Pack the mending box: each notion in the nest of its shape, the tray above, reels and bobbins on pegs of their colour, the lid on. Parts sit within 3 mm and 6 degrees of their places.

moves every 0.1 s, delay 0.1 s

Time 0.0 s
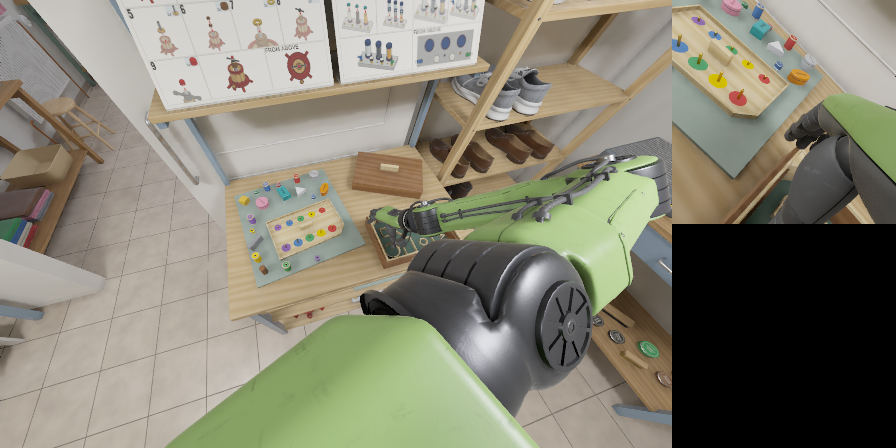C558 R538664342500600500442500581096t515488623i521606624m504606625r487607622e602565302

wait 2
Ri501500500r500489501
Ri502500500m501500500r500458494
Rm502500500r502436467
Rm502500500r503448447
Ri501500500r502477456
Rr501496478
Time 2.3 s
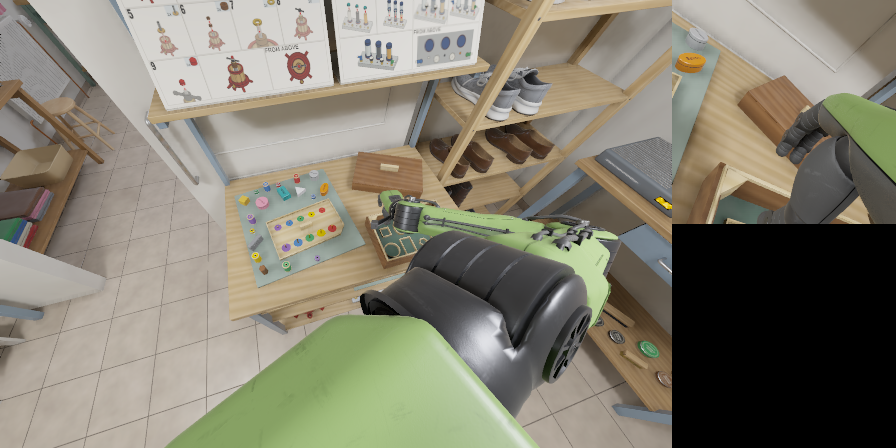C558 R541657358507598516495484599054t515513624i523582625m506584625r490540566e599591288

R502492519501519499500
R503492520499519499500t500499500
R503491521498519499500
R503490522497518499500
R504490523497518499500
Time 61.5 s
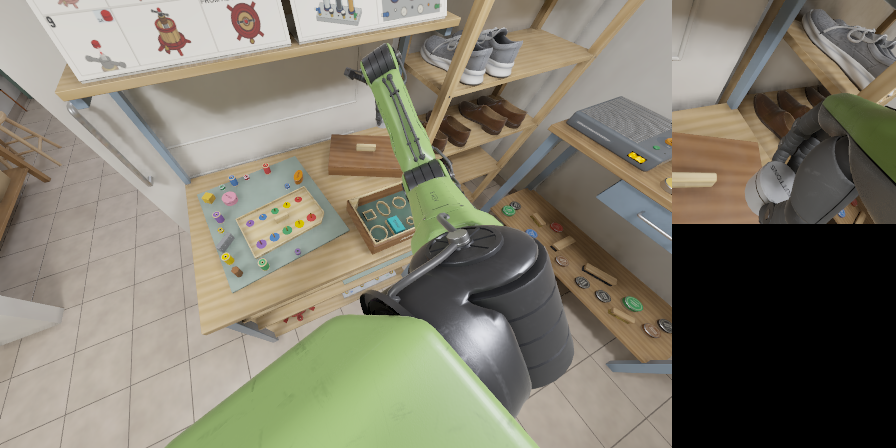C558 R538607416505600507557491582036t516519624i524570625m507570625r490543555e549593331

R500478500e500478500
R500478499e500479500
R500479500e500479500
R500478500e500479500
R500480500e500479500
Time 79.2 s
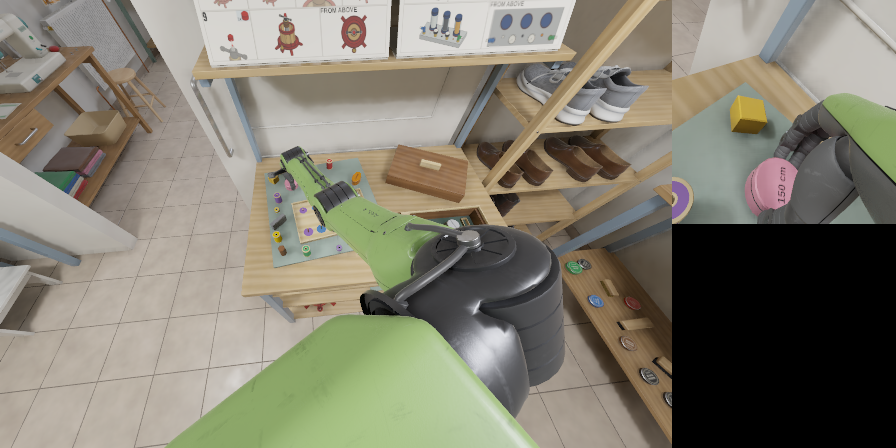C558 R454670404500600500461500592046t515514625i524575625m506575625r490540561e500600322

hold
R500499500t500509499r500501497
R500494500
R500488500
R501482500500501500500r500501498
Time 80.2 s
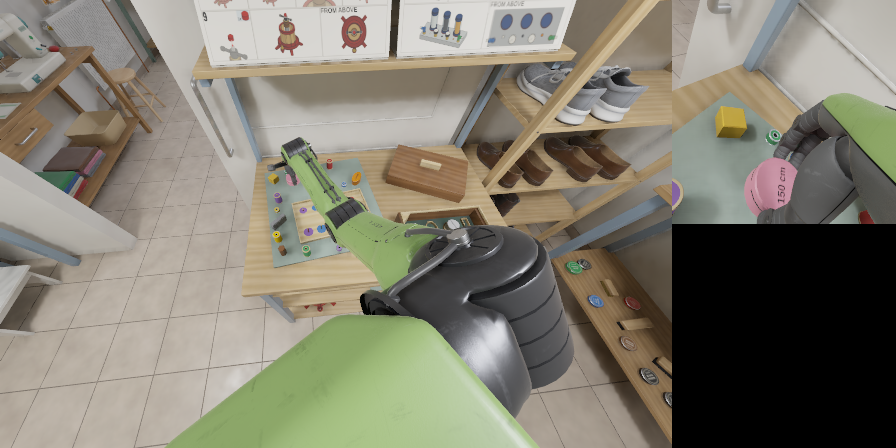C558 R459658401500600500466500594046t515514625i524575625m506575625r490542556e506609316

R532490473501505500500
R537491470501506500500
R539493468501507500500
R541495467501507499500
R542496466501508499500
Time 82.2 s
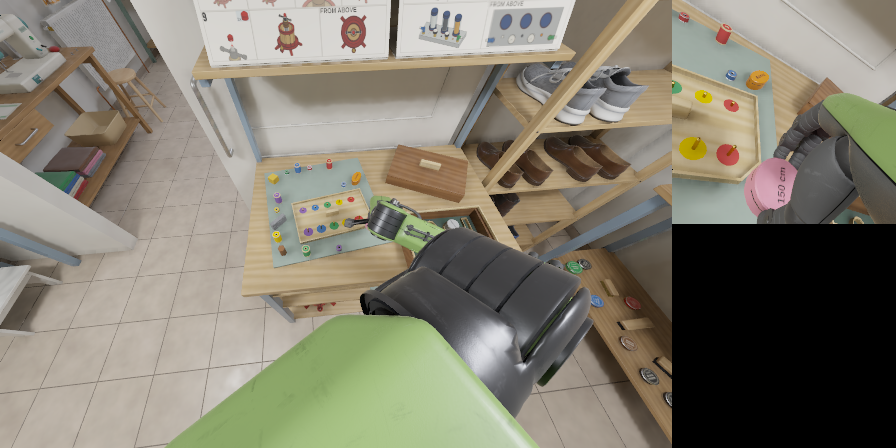C558 R529648343504600507517492598046t515514625i524575625m506575625r490542556e589608280

B500500499
B500500491
B500500475
R501500500 B500500457
B500500443
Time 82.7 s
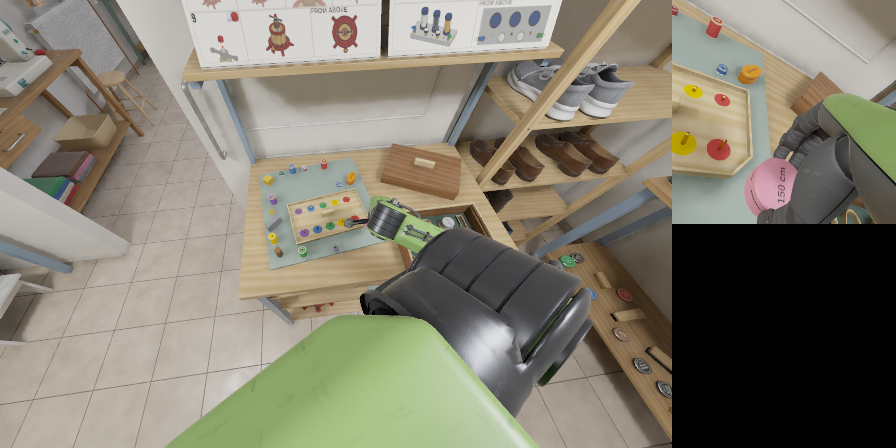C558 R529648343505600507517492598046t515514625i524575625m506575625r490542556e588609281

B500500434
R501500499 B500500431
B500500432
B500500439
B500500451
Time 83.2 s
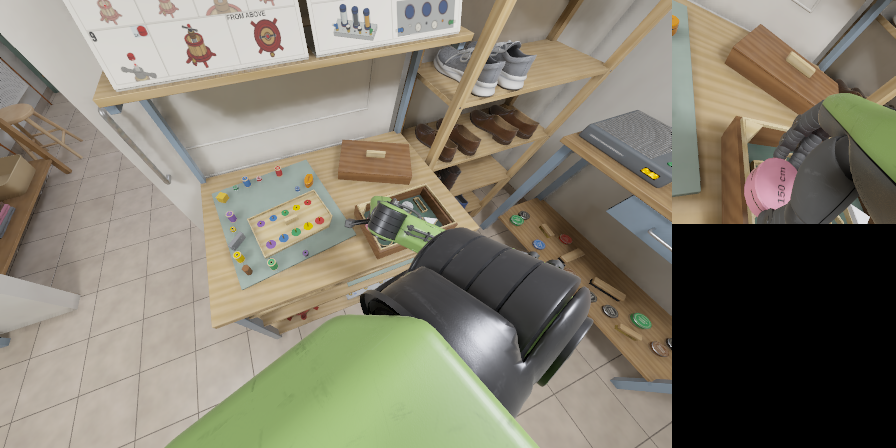C558 R529649343504600507517492598046t515514625i524575625m506575625r490542556e588608282

R499499500 B500500467
B500500485
R498500501
R498500501
hold
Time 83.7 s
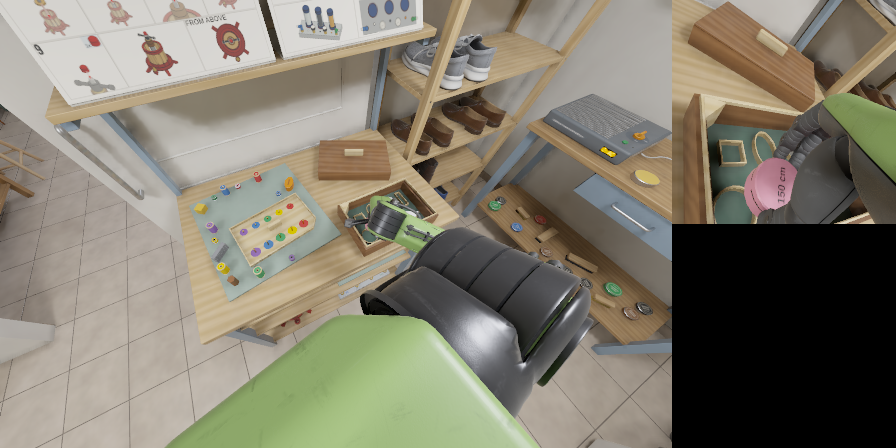C558 R529649343504600507517492598046t515514625i524575625m506575625r490542556e589608280

hold
hold
R500502501499503500500
R500506502498507501500
R501513503496510501500
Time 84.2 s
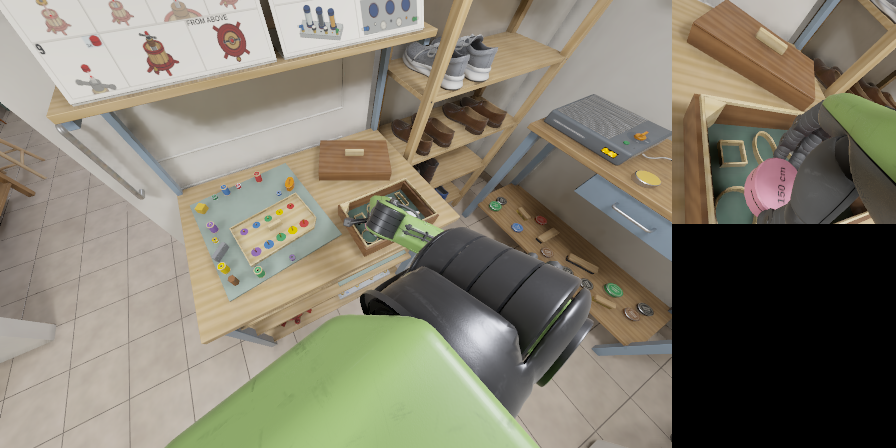C558 R529649344504600506520493598046t515514625i524575625m506575625r490542556e588609280

R501519504495510501500
R500525503496502501500
R500528501498493501500
R501526499500489500500
R500521499500490500500
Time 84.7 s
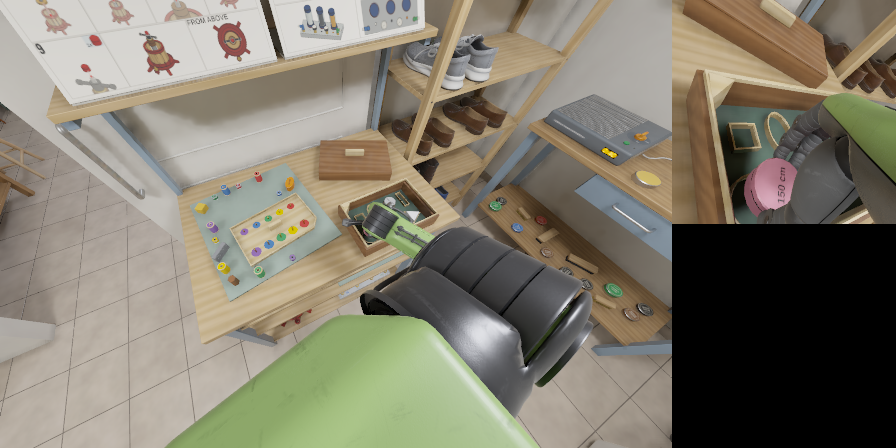C558 R529661344503600499523500597046t515514625i524575625m506575625r490542556e583615276

R500516500500492500500
R499512500500494500500
R499508500500496500500
R500506500500497501500
R500504500501497501500
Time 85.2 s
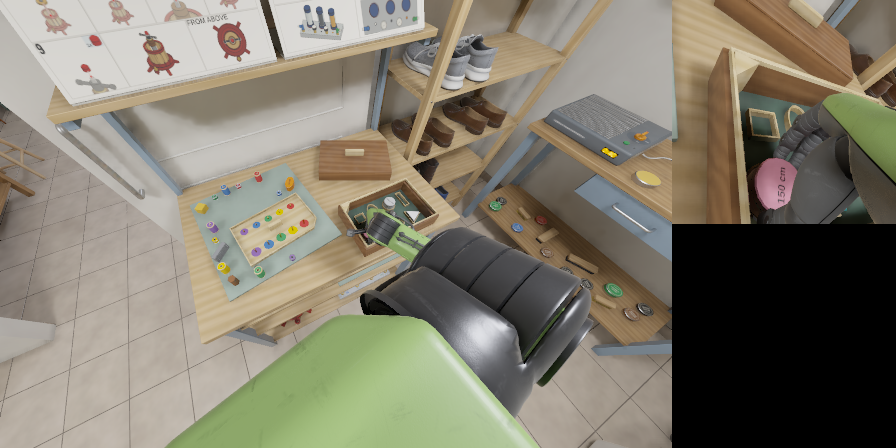C558 R529668345503600499511500599046t515514625i524575625m506575625r490542556e583615273

R500504500
R499505500500498500500
R499504500
R500502500500499500500
hold
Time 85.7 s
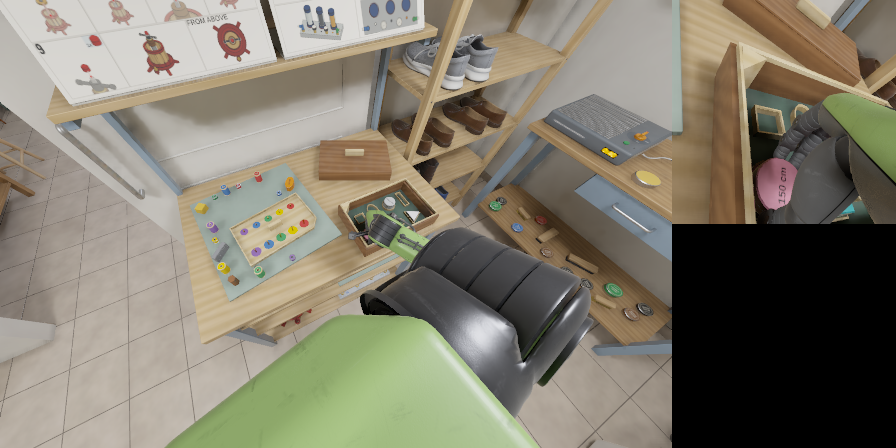C558 R529670345502600500507500600046t515514624i524575625m506575625r490542556e584615272

hold
Rt500507500i499497500r500501500
Rt500502500i500499500m500499500
Rt500499500i500501500m500501500r500499500
Rt500498500i500502500m500502500r500499500
Rt500497500i500503500m500504500
Rt500496500i500504500m500505500
Rt500496500i500507500m500507500r500499504
Rt500498500r500499505
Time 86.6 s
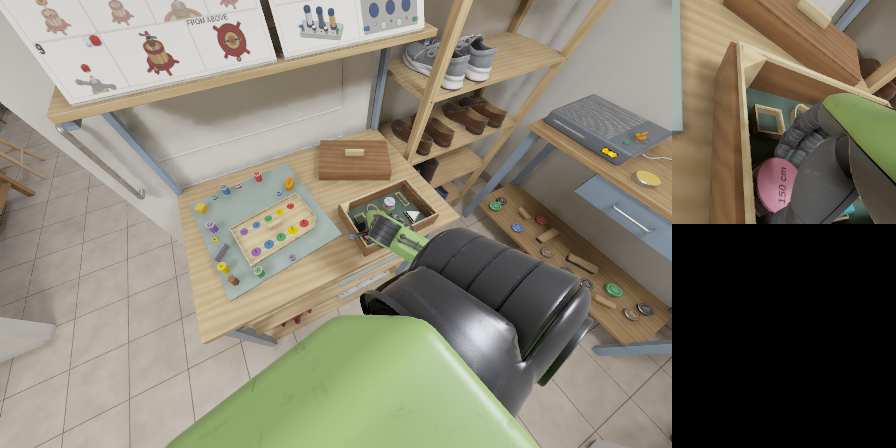C558 R529670345502600500507500600055t515510625i524579625m506581626r490542556e584615272

Rr500499505
Rr500499506
R500499500
R500492500501500499500r500500504
R499483499
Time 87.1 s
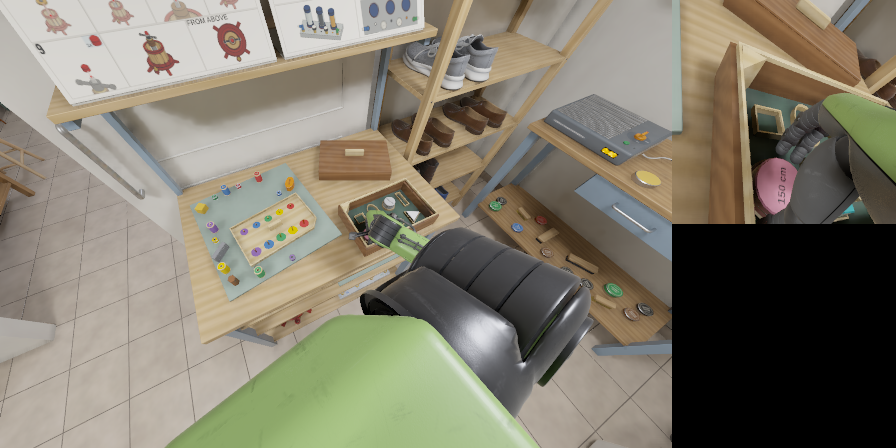C558 R529670345502600500507500600061t515508625i524584625m506585626r490540565e584615272

R499474499502502499500
R500469499503504498500
R500473500502507499500
R499481500500509499500m501500500
R499490500
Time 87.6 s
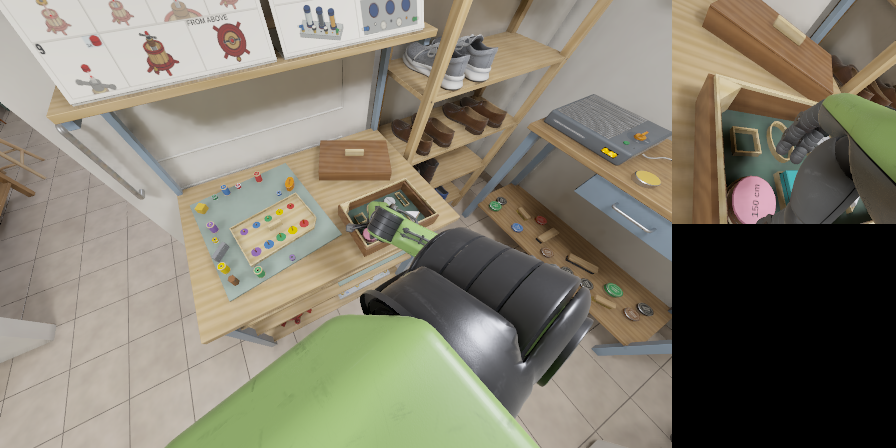C558 R529657344504600503514496599061t515508625i524584625m506585626r490540566e587611277

R500496500500502500500
hold
hold
Ri499501500
Rt500498500i498504501m499495498
Rt500492501i496511501m498481489
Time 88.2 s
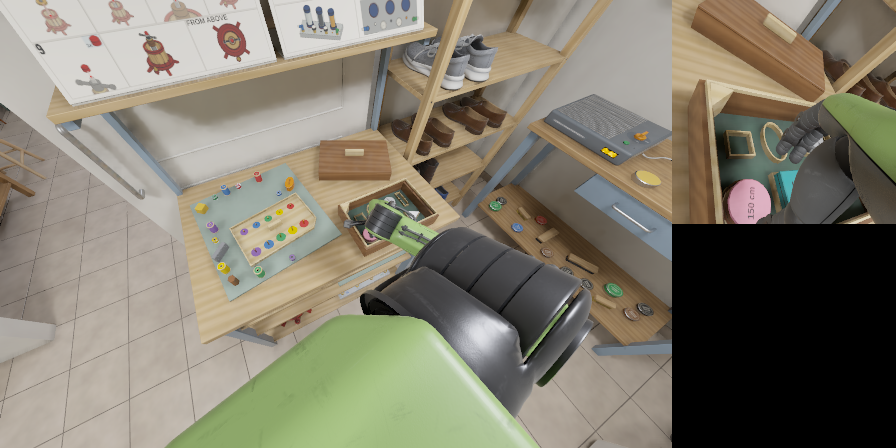C558 R529655344505600503518496598061t515508625i524584625m507585626r490540566e585612278

Rt500485500i494514500m499463469
Rt501483498i494515498m500466460
Rt501487497i495511497m502480462
Rt500493498i497506498
hold
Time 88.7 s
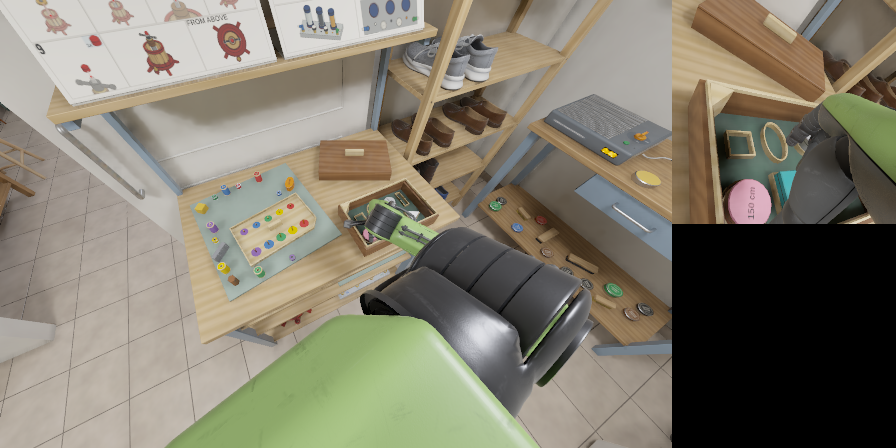C558 R529655344505600503518496598068t515491624i517603625m506544584r490540566e585612278

Rt500499500m500500497
hold
hold
R499500502t500503501i500498501
R495500509500499499500t500514502i500485502
R491499519500498498500t500516501i500483501
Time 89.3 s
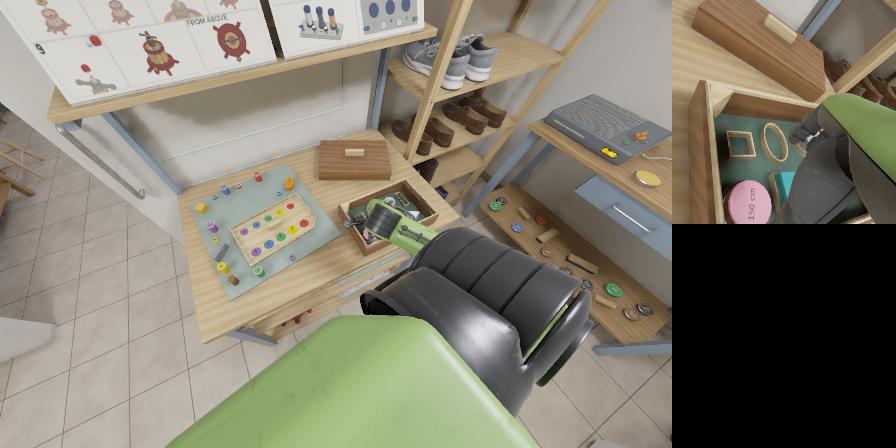C558 R529655345505600503518496598070t515489623i515605624m506544574r490540566e585612278

R486499529500496497500t500513500i500486500
R483498535500495496500t500509500i500490500
R480498541499492494500t500512500
R479497546498490493500t500508500i500494500
R477497548497488492500t500504500i500496500
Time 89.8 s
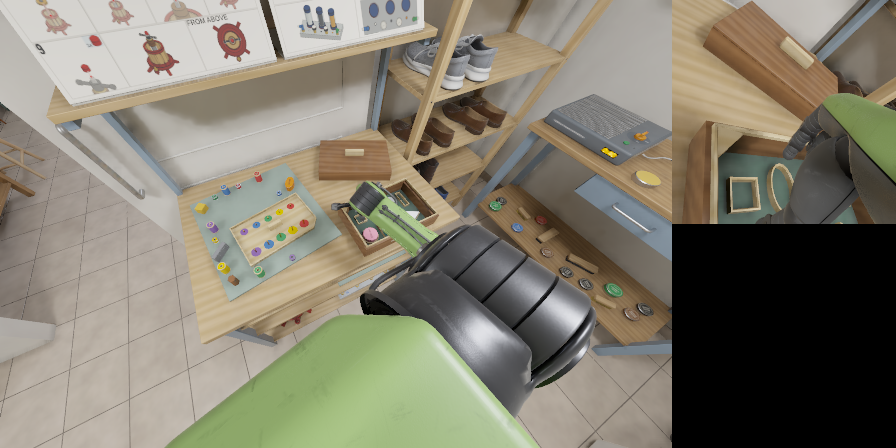C558 R521655362512599503507497600038t515510625i515583626m506544574r490540566e570620286

R477497548497487492500t500503500i500496500
R478497547498485492500t500501500
R480497545499484492500t500506499i500493499m500500498r500500498
R480498544499483492500t500500499i500498500m499500500r500500501
R480498543499484493500t500501500i500501500m500500501r500500501
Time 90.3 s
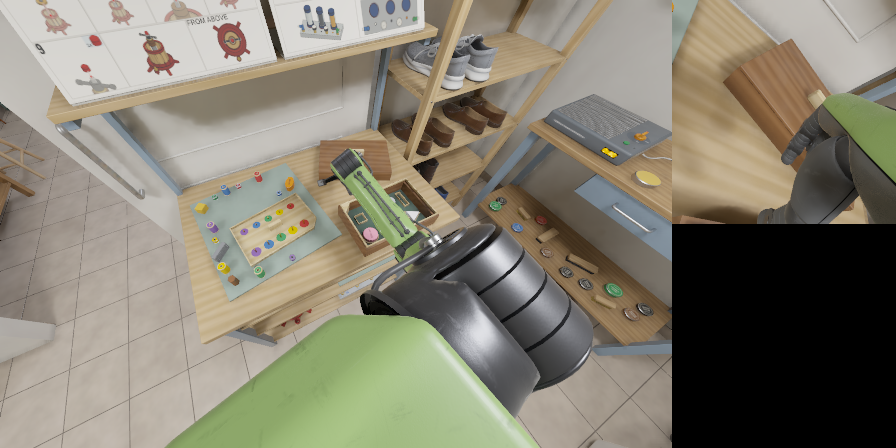C558 R510653387526596502482502598029t515516624i515576625m506544573r490540565e547622302

R479498544500484493500m500500501r500500501
R479498544500484493500
R481499542501485494500
R482499540501486495500
R485499535502488496500
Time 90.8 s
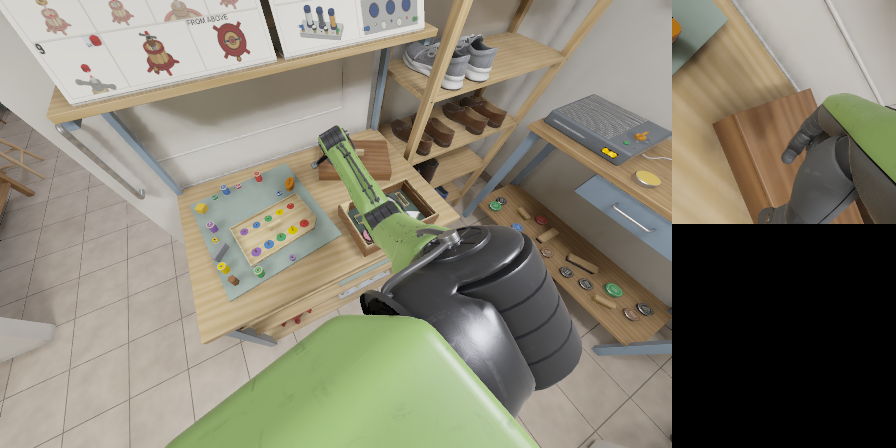C558 R500653410536593510456508589030t515516624i515578625m506544574r490540566e528613318

R486499530503490497500
R489499524503491498500t500499500
R491498519503493498500
R495499511502496499500
hold
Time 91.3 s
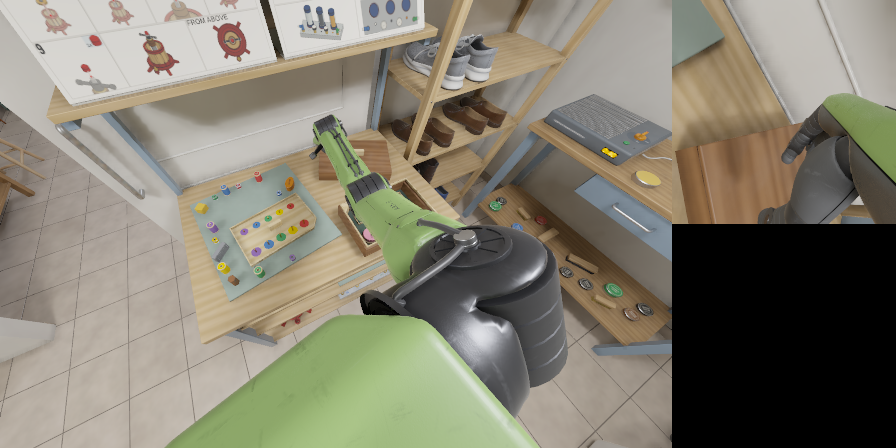C558 R494652423538590519442508581031t515515624i515578625m506544574r490540566e517600328

hold
hold
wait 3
R501500500
hold
hold
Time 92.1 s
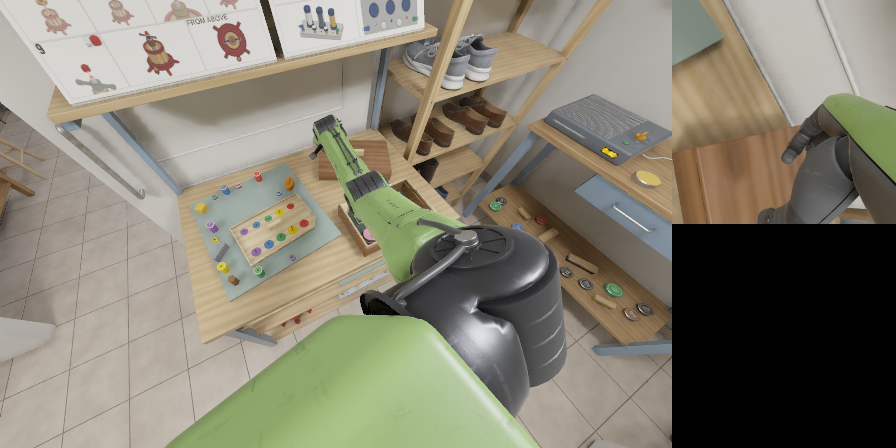C558 R494652424538590520442507581031t515515624i515578625m506544574r490540566e517599328

hold
B500500503
B500500511
B500500525
R498500500 B500500539
R497500500 B500500551
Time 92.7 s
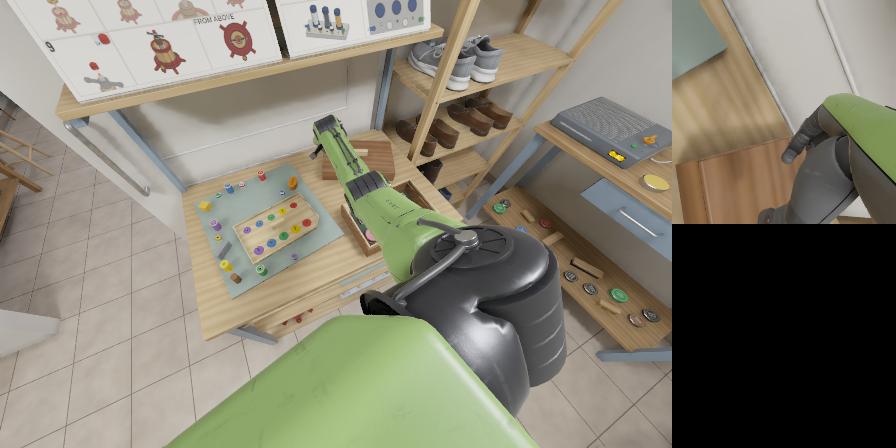C558 R494652424538590520442507581031t515515624i515578625m506544574r490540566e516599328

B500500561
R498499499 B500500569
B500500575
B500500578
B500500579
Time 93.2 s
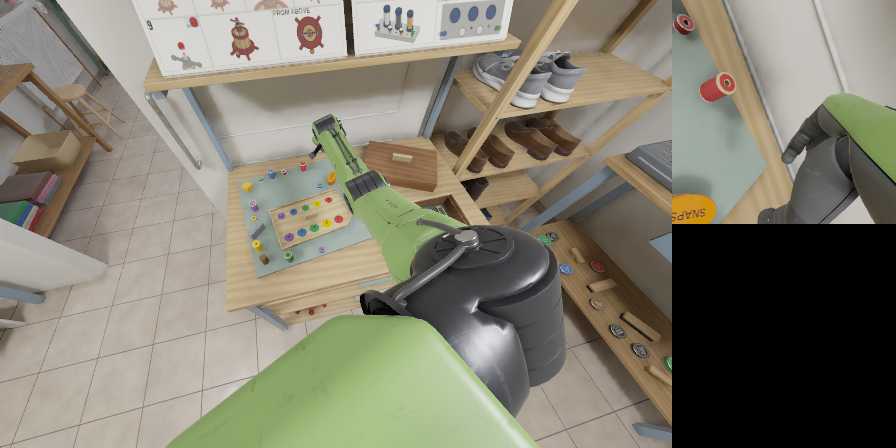C558 R493652424538590520441507581031t515515624i515578625m506544574r490540566e516599328

B500500578
R500500500 B500500574
B500500568
B500500559
R500500500 B500500549
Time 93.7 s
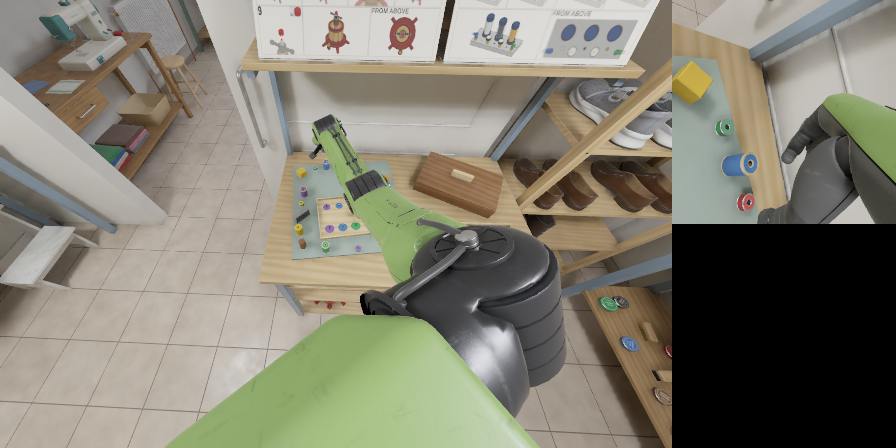C558 R493652424538590519442507581031t515515624i515578625m506544574r490540566e517599328

R501500500 B500500537
B500500524
R501500500 B500500511
R502500500
hold
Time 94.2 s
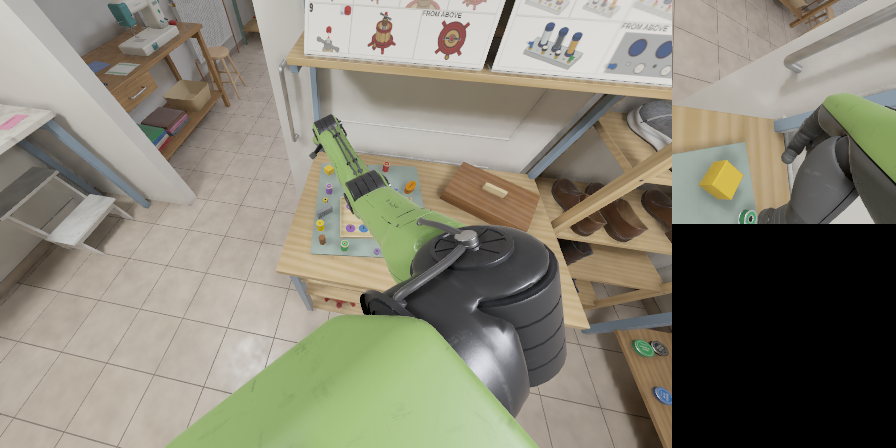C558 R494652424538590519442507581031t515515624i515578625m506544574r490540566e517599328

R500500500
hold
hold
R497508497500499500500
R494517495500498501500
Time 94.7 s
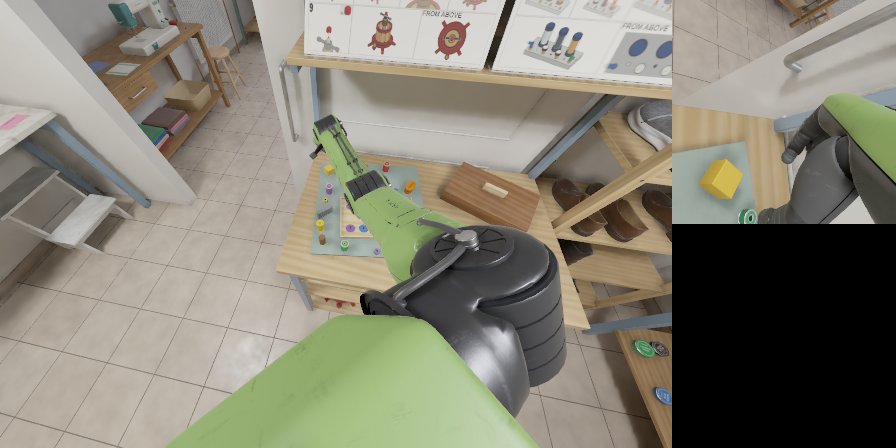C558 R494652424538590520442507581031t515515624i515578625m506544574r490540566e517599328

R495526495500498501500
R497528498500498501500
R499525500499499500500
R500518501499499500500
R500512501499499501500
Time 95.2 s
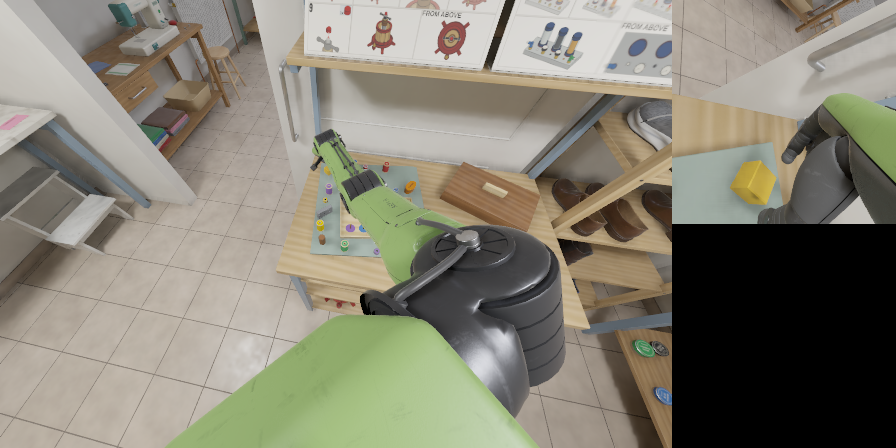C558 R492664422537591520439507579031t515515624i515578625m506544574r490540566e514597329

R499509500
R499506499
R500504499501499501500
R500503500
R500502500e500500500
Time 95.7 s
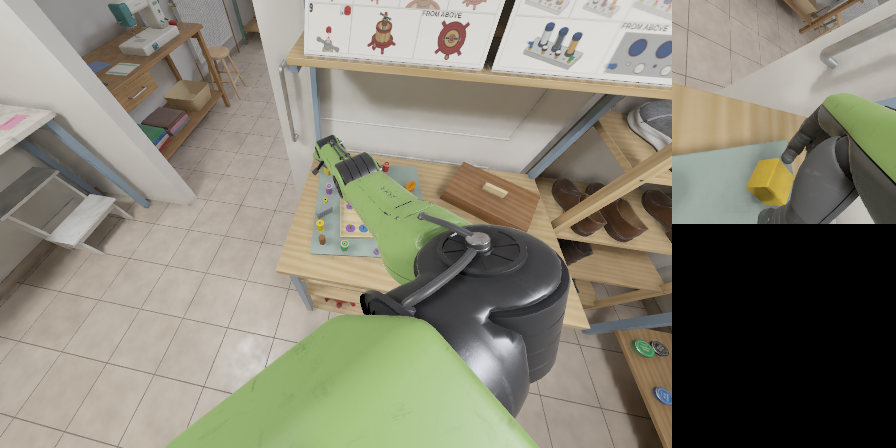C558 R492669422536591520438507578031t515515624i515578625m506544574r490540566e510589333

hold
hold
hold
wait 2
R499499500
Re501504498
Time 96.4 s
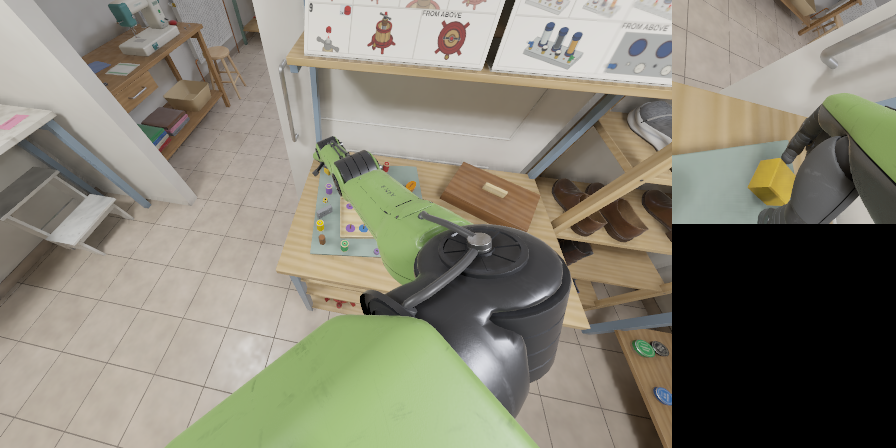C558 R492669422535591520438506578031t515515624i515578625m506544574r490540566e510589333

Re501506497
Re502507497
R499500500e502507497
Re502507497
hold
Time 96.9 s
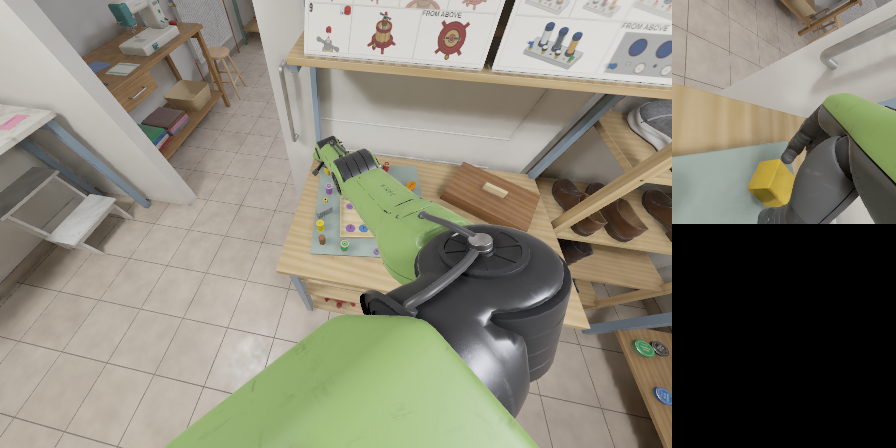C558 R492669423535591520438506578031t515515624i515578625m506544574r490540566e510589333

Rt500504500i500496500
Rt500505500i500495500
Rt500505500i500495500
Rt500504500i500495500
Rt500504500i500495500
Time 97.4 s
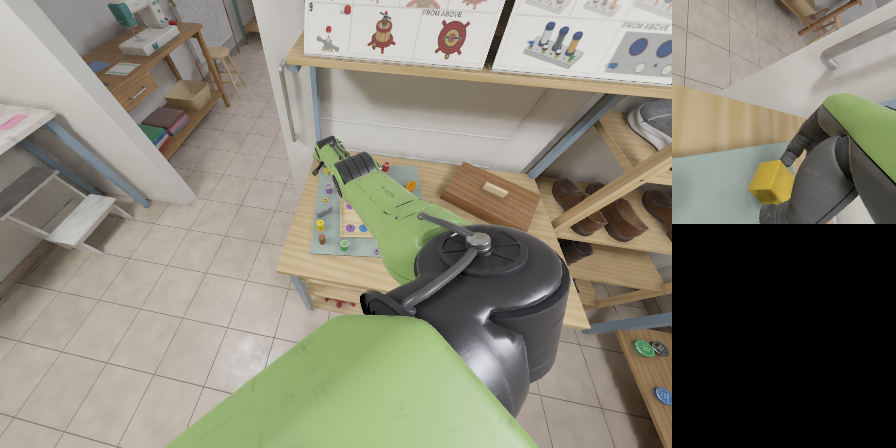C558 R492669422535591520438507578024t515519624i515574625m506543574r490540566e510590333

Rt500504500i500495500
Rt500504500i500495500
Rt500504500i500495500
Rt500504500i500495500
Rt499500500i500499500
Rt500504499i500495499m500500499
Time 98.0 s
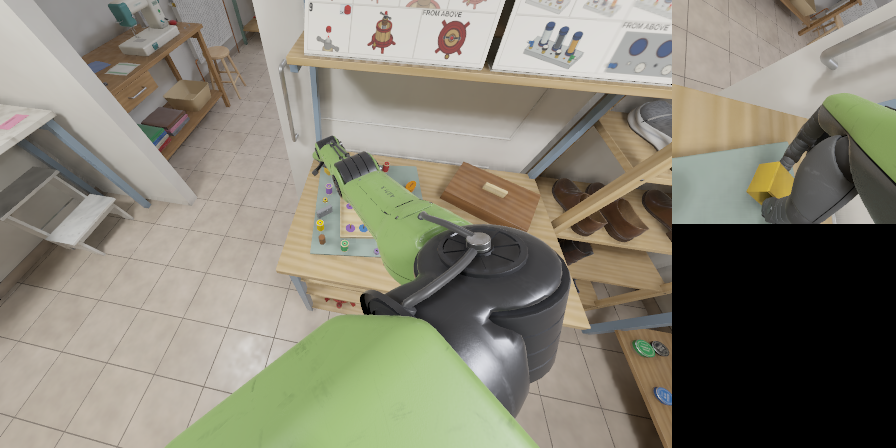C558 R492669423535591520438506578016t515524625i515567626m506543574r490540566e510590333

Rt500509498i501491497m500500497r500500497
Rt501512497i501488497
Rm500500497r500500497
Rt501513497m500500497r500500497
Ri502488497m500500497r500500497
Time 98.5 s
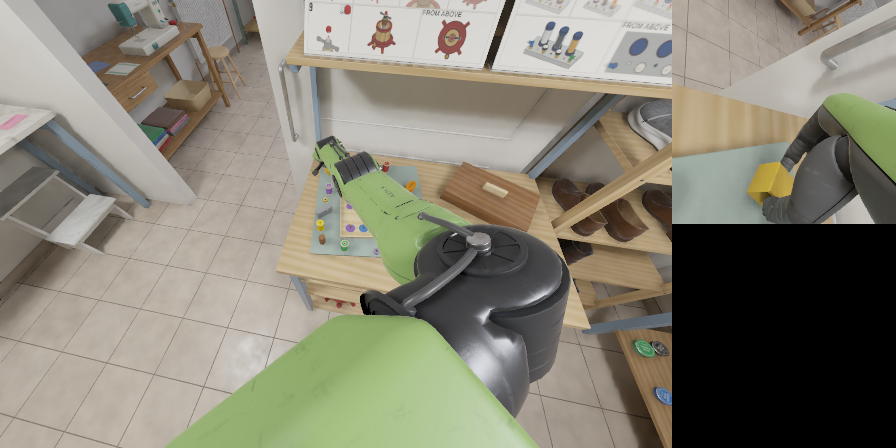C558 R492669422535591520438507578014t515526624i515566625m506544571r490540563e510590333

Rt501511498m500500497r500500497
hold
R500496500499500500500m500500497r500501497
R500491501498501499500e502503498
R500487501t501512497m500500497r500501498e507516493
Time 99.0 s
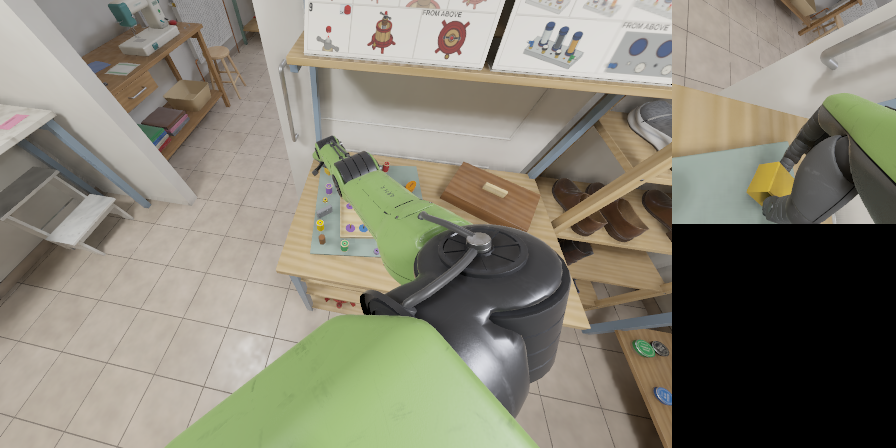C558 R492669422535591520438507578014t515526624i515566626m506544567r490541559e510589333

R501487499499501499500e509521491
R502484497500502499500m500501498r500501499e511521489
R504486493501503500500e514527486
R507487489502503500500
R510488484502503500500
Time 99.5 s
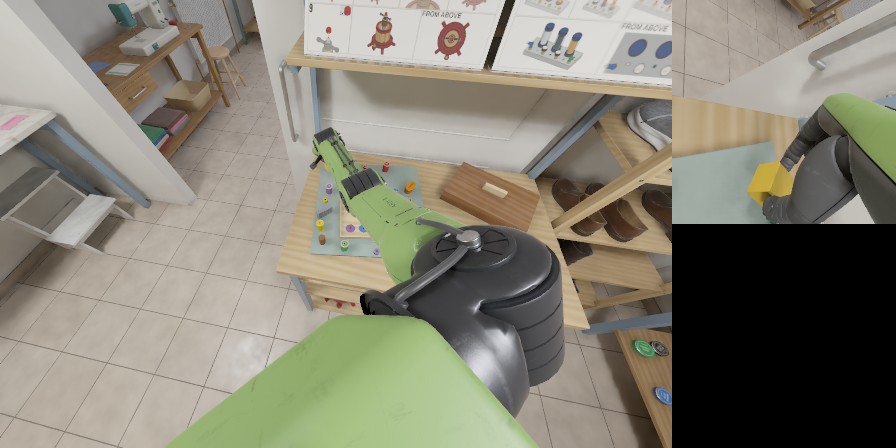C558 R492662421537591518441508580014t515526624i515566626m506545564r490542557e515599328

R514489479502504500500
R516490474503504500500
R520491468502505500500
R523491464501506500500
R526491460501506499500
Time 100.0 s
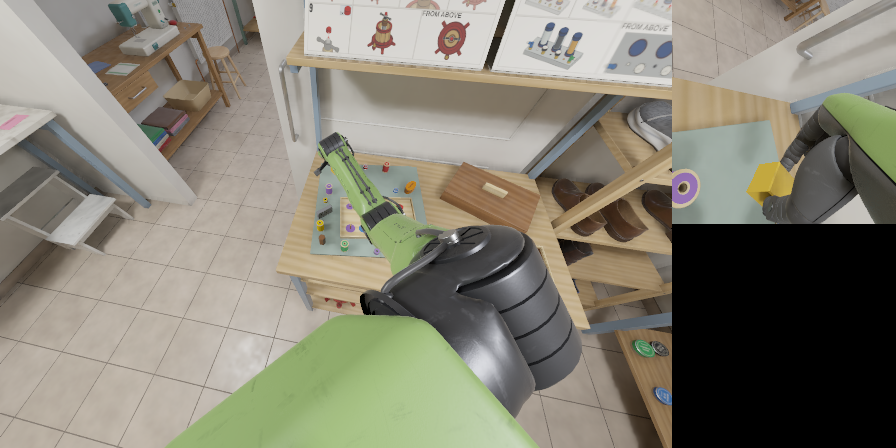C558 R500656409538590519446505584014t515526624i515566626m506545563r490542557e529614316

R529492457501506499500
R530493454500507499500
R529494454500508499500
R529494455500508499500
R529494456500508499500
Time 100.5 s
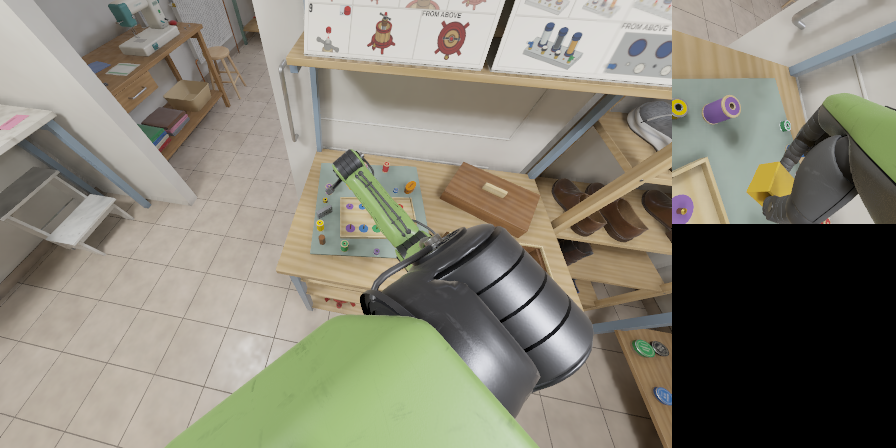C558 R514652386541590516457504590014t515526624i515566626m506545563r490542557e550622301

R527493459500507499500
R525493462500506499500
R521494467500506499500
R517495473500505499500
R510497485
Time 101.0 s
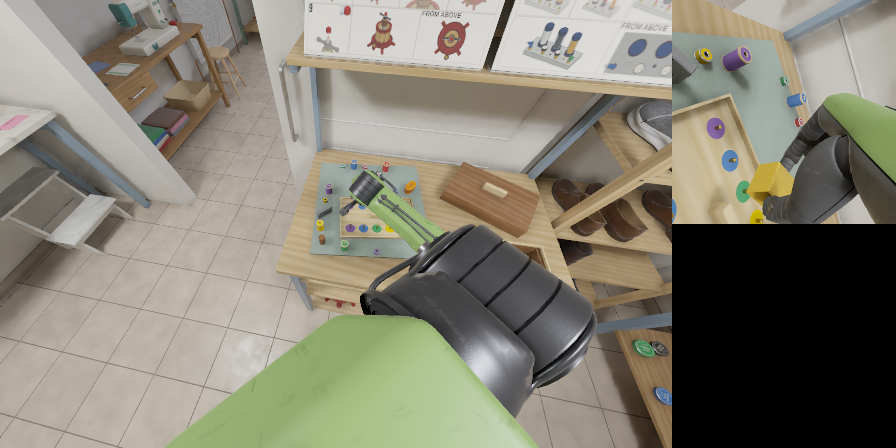C558 R528649365544589512467503594014t515526624i515566626m506545563r490542557e571618290

R503499495
R500500500
hold
hold
B500500493
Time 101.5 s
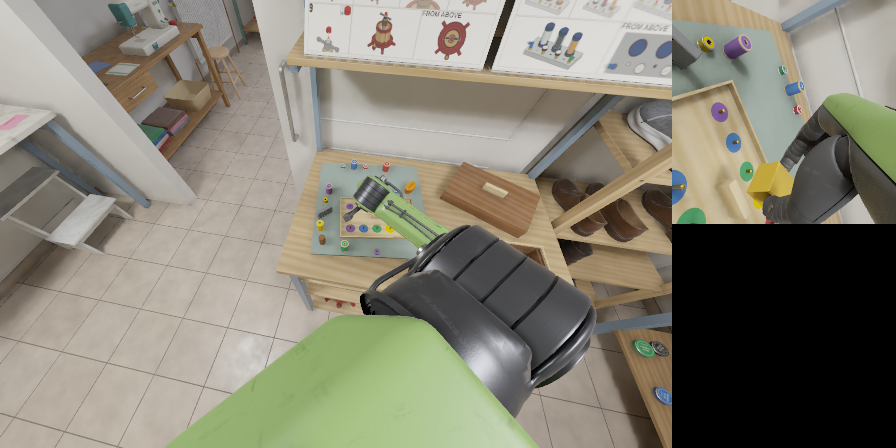C558 R531648361545589511470503595014t515526624i515566626m506545563r490542557e575616289

B500500481
B500500466
R501500499 B500500452
R502500499 B500500441
B500500432
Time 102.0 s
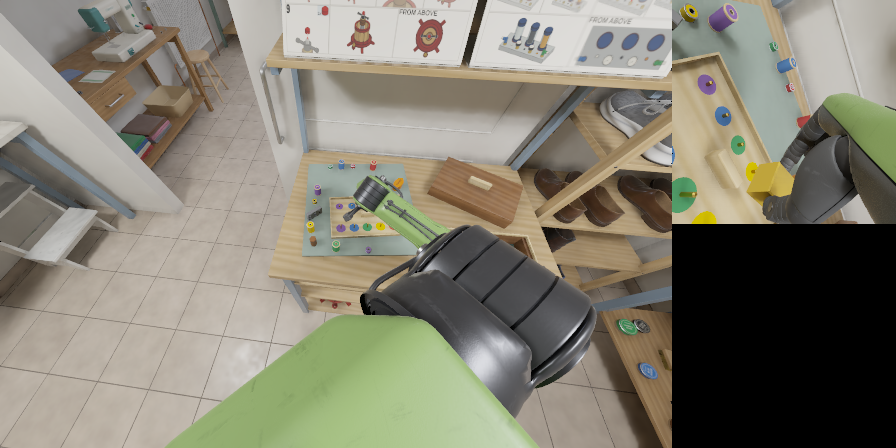C558 R531648361545589511470504595014t515526624i515566626m506545563r490542557e575616289

R501499500500500500500 B500500426
B500500423
B500500422
R500500499 B500500425
B500500430
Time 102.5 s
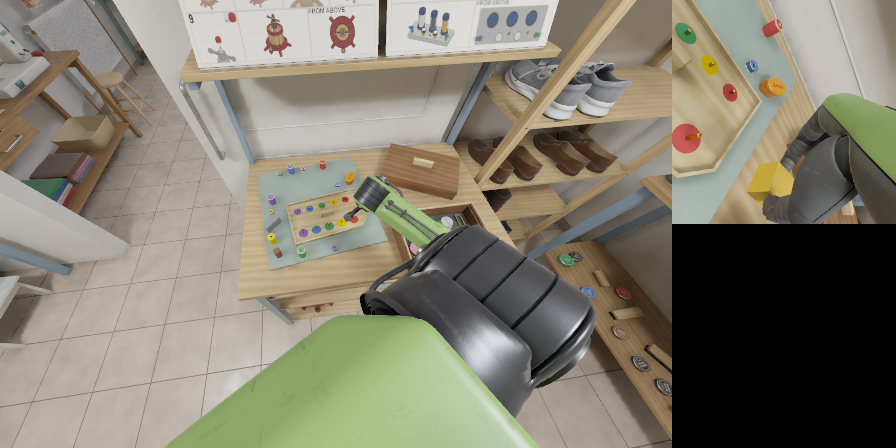C558 R531648361545589511470503595014t515526624i515566626m506545563r490542557e575616289

B500500438
B500500448
R499499501 B500500461
B500500475
B500500488
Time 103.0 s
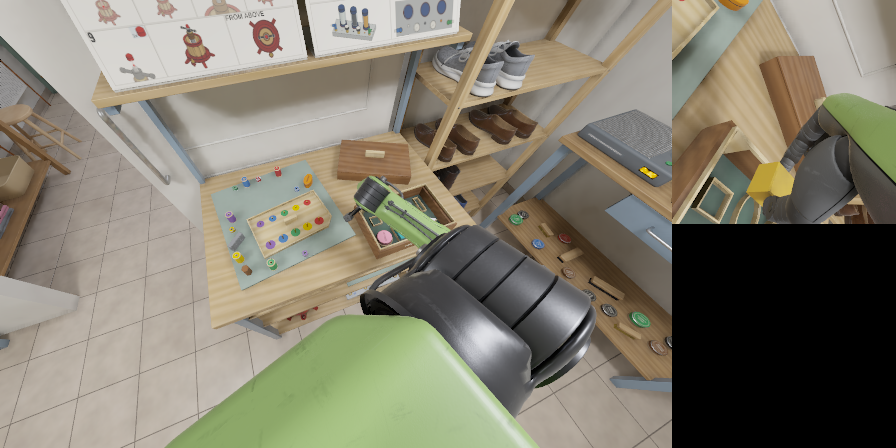C558 R531648361545589511470503595014t515526624i515566626m506545563r490542557e575616289

R498500500
hold
hold
hold
R501508499500498501500
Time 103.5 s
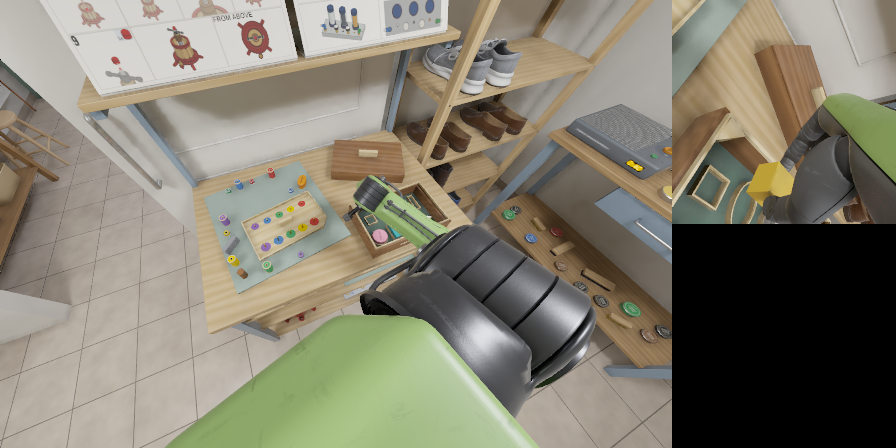C558 R530648361545589511470504595014t515526624i515566626m506545563r490542557e575616289

R501517499501497502500
R501525500500497503500
R501528501499497503500
R500528500498498502500
R500525500498499502500
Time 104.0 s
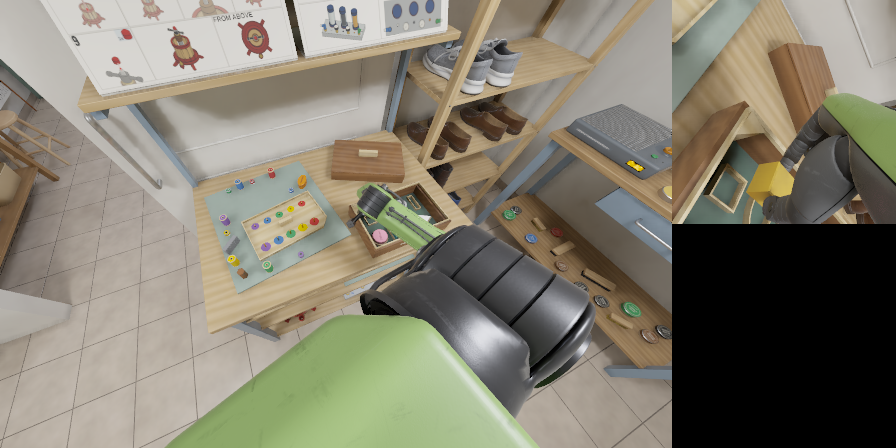C558 R531657361541590512466503594014t515526624i515566626m506545563r490542557e576617285

R499519500499499502500
R500514500499499501500
R501510499
R500507500
R500505500500500501500
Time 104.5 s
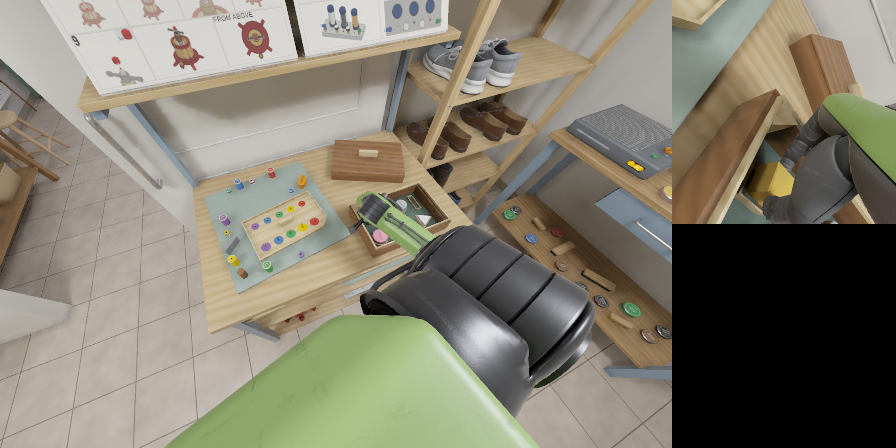C558 R531667361539592510464505593014t515526624i515566626m506545563r490542557e574619282

R500505500
R500505500
R500505500499499500500
hold
R500502500500500500500
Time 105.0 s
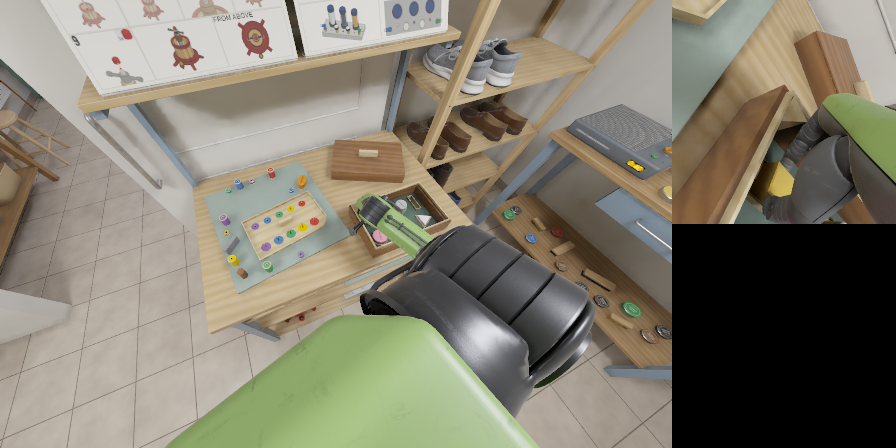C558 R531669361538592510463505593014t515526624i515566626m506545563r490542557e574620282

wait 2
Rt501509498i501491498m500500499r500501499
Rt500503499i500497499m500500499r500500499
Rt500499500i500501500m500500501r500499500
Rt500498500i500502500m500500501r500499501
Rt500497500i500503500r500500501
Rt500496500i500504500
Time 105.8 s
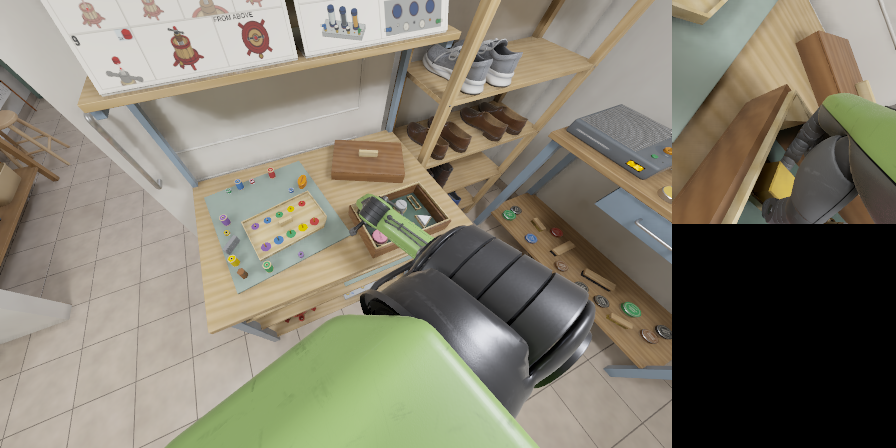C558 R531670361538592510463505593018t515524624i515568626m506545564r490542556e574620281

Rt500496500i500506500m500499504r500499504
Rt500498500i500504500m500499507r500499505
R499499500m500499507r500499505
Rm500500506r500499505
R499498500m500500504r500499504
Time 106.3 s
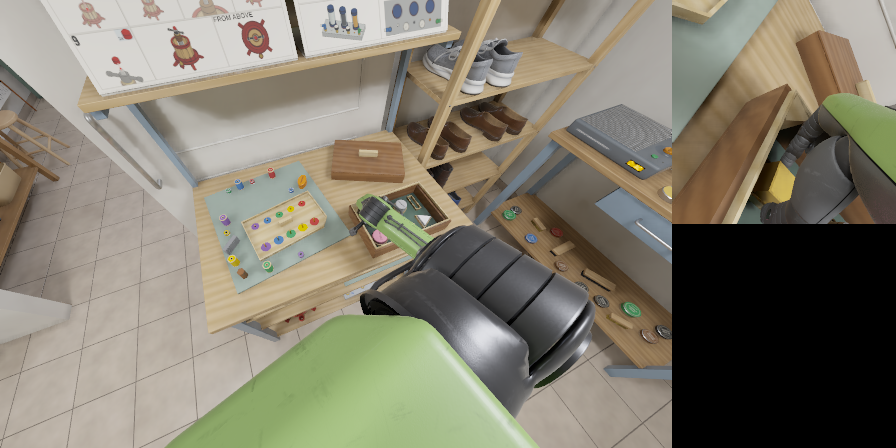C558 R531670361538592510463505593023t515520624i515573626m506543571r490541563e574620281

R500492500
R500484500501501499500r500500502
R498475500502501498500
R494469500503500499500m500500501
R480468502503500502500
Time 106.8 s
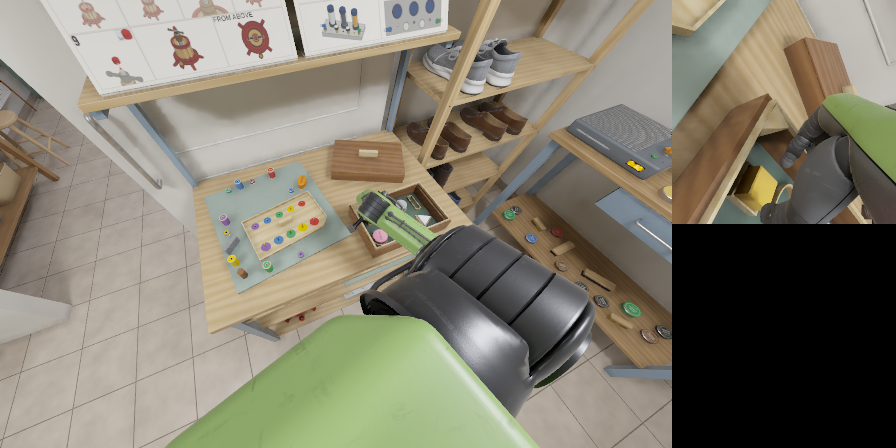C558 R530662361540591512464503593023t515520624i515573626m506543574r490540566e575619283

R467471504501499505500
R455479506499498507500
R450487507498497508500
R448493508497495507500
R450496507497493506500
